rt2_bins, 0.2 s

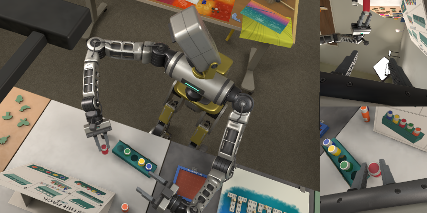R 518 -187 112, 38 59 -71, 84 -54 0, 27. L 557 70 212, 1 -100 -1, 98 0 18, 70. Base. Camera 781 193 1240, -45 -23 -86, -57 82 8

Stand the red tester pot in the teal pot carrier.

0 121 148 136 128 128 131 201 128 128 128 128 128 128 92 128 128 128
